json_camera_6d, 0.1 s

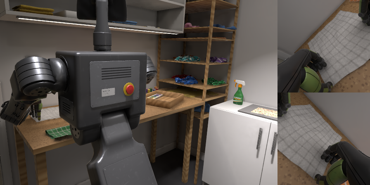R -457 125 1358, -3 97 22, -78 -16 61, 42, tips 15 18 124, 21 75 125, 4 75 125, -13 75 121, -28 78 109. L -612 147 1229, -3 97 23, 51 21 -83, 42, tips 15 -18 124, 21 -75 125, 4 -75 125, -12 -75 122, -27 -78 109. Base. Camera 453, 3 -98 -22
{"right": {"position": [-0.457, 0.125, 1.358], "rotation": [-0.627, 0.157, -0.763, -0.779, -0.162, 0.606], "gripper": 0.042, "thumb": [0.015, 0.018, 0.124], "index": [0.021, 0.075, 0.125], "middle": [0.004, 0.075, 0.125], "ring": [-0.013, 0.075, 0.121], "little": [-0.028, 0.078, 0.109]}, "left": {"position": [-0.612, 0.147, 1.229], "rotation": [0.861, -0.088, 0.502, 0.508, 0.212, -0.835], "gripper": 0.042, "thumb": [0.015, -0.018, 0.124], "index": [0.021, -0.075, 0.125], "middle": [0.004, -0.075, 0.125], "ring": [-0.012, -0.075, 0.122], "little": [-0.027, -0.078, 0.109]}, "base": [0.000, 0.000, 0.000]}

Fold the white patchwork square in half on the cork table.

{"right": {"position": [-0.456, 0.128, 1.358], "rotation": [-0.627, 0.157, -0.763, -0.779, -0.162, 0.606], "gripper": 0.042, "thumb": [0.015, 0.019, 0.124], "index": [0.021, 0.075, 0.125], "middle": [0.004, 0.075, 0.125], "ring": [-0.013, 0.075, 0.121], "little": [-0.028, 0.078, 0.109]}, "left": {"position": [-0.612, 0.151, 1.228], "rotation": [0.861, -0.088, 0.502, 0.508, 0.211, -0.835], "gripper": 0.042, "thumb": [0.015, -0.018, 0.124], "index": [0.021, -0.076, 0.125], "middle": [0.004, -0.076, 0.125], "ring": [-0.012, -0.075, 0.122], "little": [-0.027, -0.078, 0.109]}, "base": [0.000, 0.000, 0.000]}
